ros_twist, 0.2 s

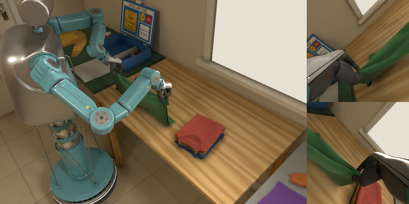R 541 -292 182, -5 -2 -100, 91 42 -5, 0, tips 16 39 123, 16 57 124, 6 45 63. L 383 42 180, -5 -3 -100, -91 -41 6, 0, tips 15 -38 122, 16 -58 124, 6 -45 63. Base. Camera 196 -1210 989, 23 73 -64, 93 -35 -7

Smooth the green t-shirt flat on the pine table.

right_twist: {linear: {x: -0.053, y: -0.021, z: -0.052}, angular: {x: -0.04, y: 0.07, z: 0.00}}
right_gripper: {position: 0.001}
right_thumb: {thumb_x: 0.000, thumb_y: 0.000, thumb_z: 0.000}
right_index: {index_x: 0.000, index_y: 0.000, index_z: 0.000}
right_middle: {middle_x: 0.000, middle_y: 0.000, middle_z: 0.000}
left_twist: {linear: {x: -0.049, y: -0.022, z: -0.049}, angular: {x: -0.01, y: 0.04, z: 0.00}}
left_gripper: {position: 0.000}
left_thumb: {thumb_x: 0.000, thumb_y: 0.000, thumb_z: 0.000}
left_index: {index_x: 0.000, index_y: 0.000, index_z: 0.000}
left_middle: {middle_x: 0.000, middle_y: 0.000, middle_z: 0.000}
cmd_vel: {linear: {x: 0.000, y: 0.000}, angular: {z: 0.00}}
